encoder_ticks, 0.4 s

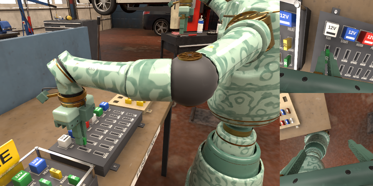R joints 142 61 -101 132 -98 119 -150, 331 -241 300, 0 0 -100, 0 -100 0, 110. L joints 77 71 -71 82 117 -105 43, 486 506 79, -1 0 -100, 0 -100 0, 8. Torso joints 289. Base. Camera 172 838 427, 33 -84 -43, -93 -36 -1
3658,2745,898,3548,936,3397,345,110,2924,2858,1237,2984,3374,853,2540,8,289,0,0,2048

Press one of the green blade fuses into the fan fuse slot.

3658,2744,898,3548,936,3397,345,110,2916,2856,1236,2982,3366,865,2534,0,289,0,0,2048
